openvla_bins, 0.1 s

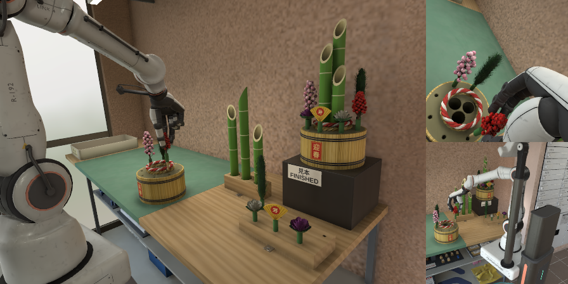R -183 -4 980, 7 97 23, 14 -23 96, 36, tips 22 38 177, 34 96 178, 9 94 177, -14 60 82, -31 59 74. Base. Camera 461, -7 -97 -23

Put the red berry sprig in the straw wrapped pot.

128 129 128 128 128 128 40 128 128 128 128 128 128 128 128 128 128 128 128 128 128 128 128 128 128
